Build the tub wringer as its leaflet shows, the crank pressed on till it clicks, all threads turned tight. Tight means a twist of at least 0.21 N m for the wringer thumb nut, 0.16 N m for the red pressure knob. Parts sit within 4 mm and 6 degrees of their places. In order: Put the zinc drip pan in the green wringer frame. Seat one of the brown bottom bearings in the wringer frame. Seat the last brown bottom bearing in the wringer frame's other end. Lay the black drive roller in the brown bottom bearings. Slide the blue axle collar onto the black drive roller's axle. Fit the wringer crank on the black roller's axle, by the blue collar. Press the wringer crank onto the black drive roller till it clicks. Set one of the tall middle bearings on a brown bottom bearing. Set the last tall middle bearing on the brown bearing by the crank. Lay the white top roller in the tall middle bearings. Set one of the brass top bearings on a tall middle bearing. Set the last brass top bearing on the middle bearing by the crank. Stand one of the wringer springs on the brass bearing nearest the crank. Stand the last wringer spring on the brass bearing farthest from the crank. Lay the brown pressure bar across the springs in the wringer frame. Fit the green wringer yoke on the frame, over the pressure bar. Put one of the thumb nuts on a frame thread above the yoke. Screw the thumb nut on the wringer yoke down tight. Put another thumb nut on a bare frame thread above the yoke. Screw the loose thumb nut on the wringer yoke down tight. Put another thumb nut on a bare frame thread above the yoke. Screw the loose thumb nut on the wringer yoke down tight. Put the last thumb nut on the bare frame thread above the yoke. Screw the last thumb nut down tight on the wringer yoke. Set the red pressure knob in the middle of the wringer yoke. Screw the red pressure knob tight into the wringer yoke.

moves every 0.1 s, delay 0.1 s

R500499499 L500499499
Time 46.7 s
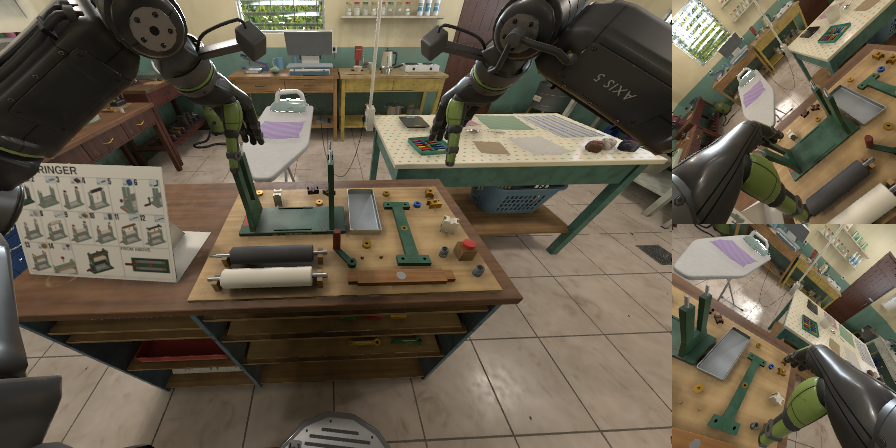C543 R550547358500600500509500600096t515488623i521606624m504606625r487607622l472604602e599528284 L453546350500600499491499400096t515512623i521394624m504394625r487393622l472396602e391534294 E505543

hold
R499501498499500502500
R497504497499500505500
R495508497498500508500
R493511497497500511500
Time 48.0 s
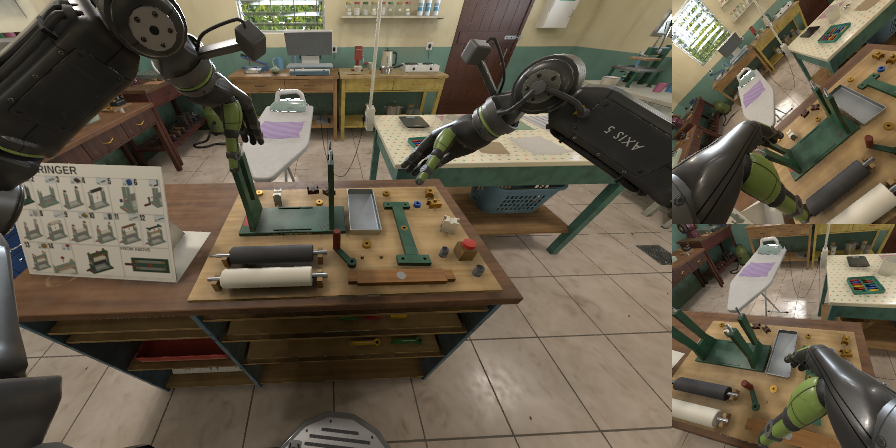C543 R536559352434573482507530595096t515488623i521606624m504606625r487607622l472604602e608541279 L453546350500600499491499400096t515512623i521394624m504394625r487393622l472396602e391534294 E505543

R493489495485511537500e513520487
R497482497483513540500e514519484
R501473500482515541500e513518484
R506465503481515542500e512514484
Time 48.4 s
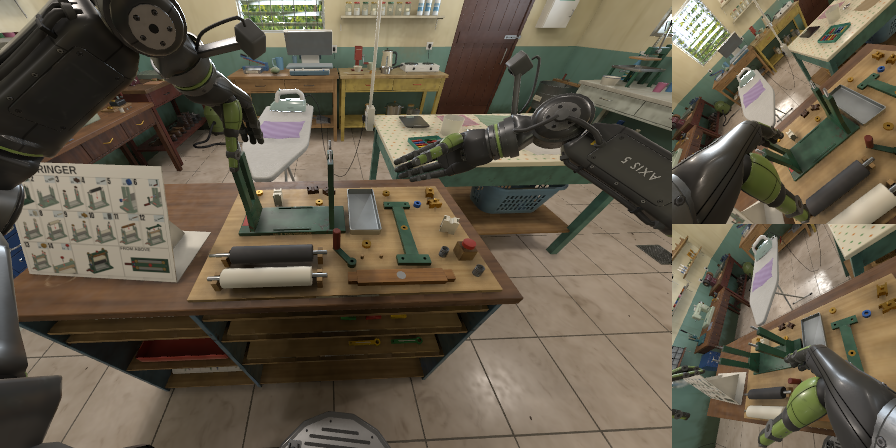C543 R532551351403521485499553585096t515488623i521606624m504606625r487607622l472604602e614549273 L453546350500600499491499400096t515512623i521394624m504394625r487393622l472396602e391534294 E505543

R512457505480515544500e510510485
R517450507478515546500e509506486
R521445508478514547500e508503487
R524444507477512547500e505502491
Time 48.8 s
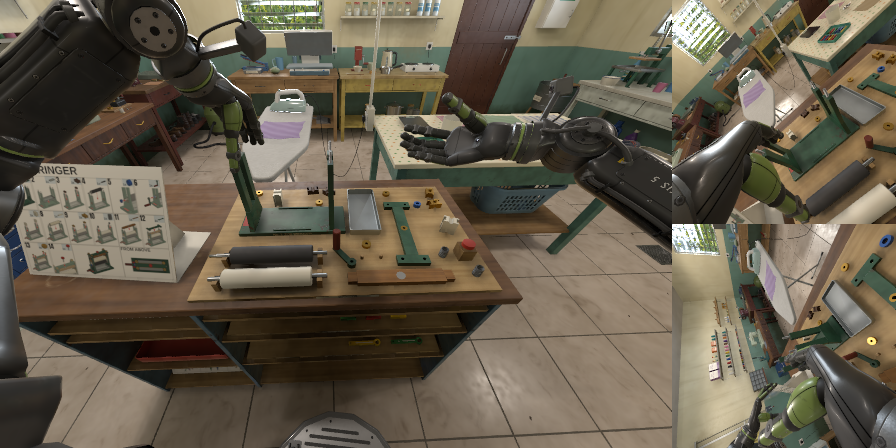C543 R538530355411456512475569568096t515488623i521606624m504606625r487607622l472604602e619554266 L453546350499600499491499400096t515512623i521394624m504394625r487393622l472396602e391534295 E505543

R526445506476510547500e505498492
R527449505474507548500e504494495
R527458504472505548500
R526467503471504547500
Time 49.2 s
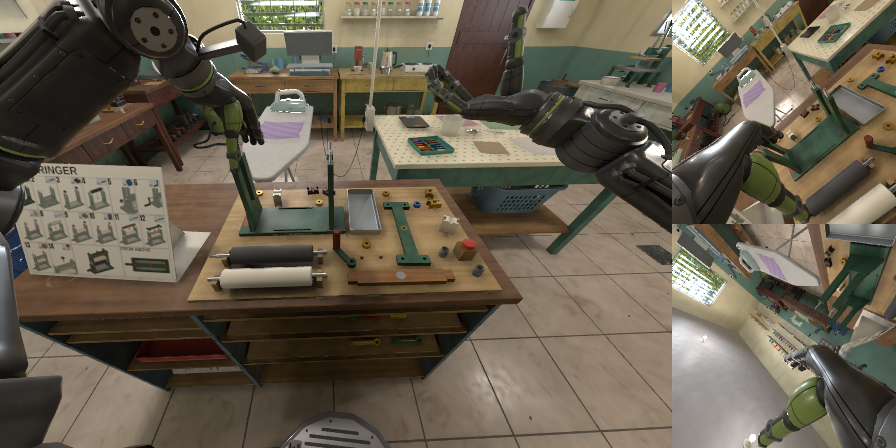C543 R552506360462420547436559549096t515488623i521606624m504606625r487607622l472604602e621553262 L453546350499600499491499400096t515512623i521394624m504394625r487393622l472396602e391534295 E505543

R524480501470503546500
R523493499468503545500e502492495
R521506497467503544500
R520516494465503543500
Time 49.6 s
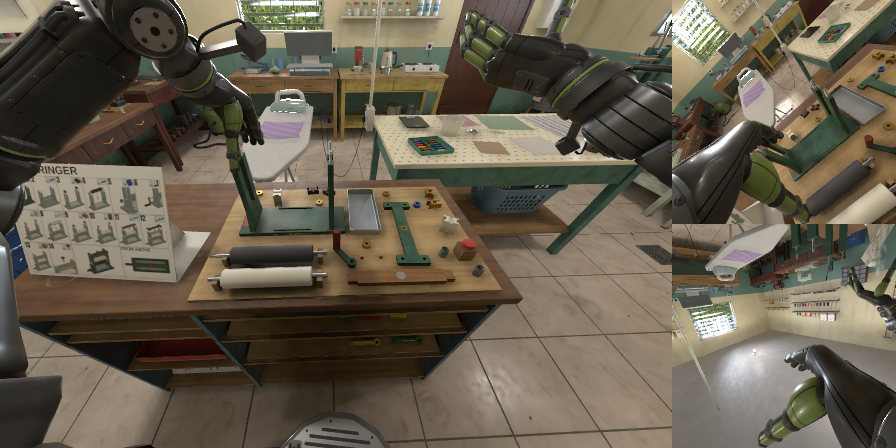C543 R565501362516443581409523534096t515488623i521606624m504606625r487607622l472604602e622549260 L453546350499600499491499400096t515512623i521394624m504394625r487393622l472396602e391534295 E505543

R520524489465504542500
R519529483465506541500
R518533478466508539500
R517533472467510536500
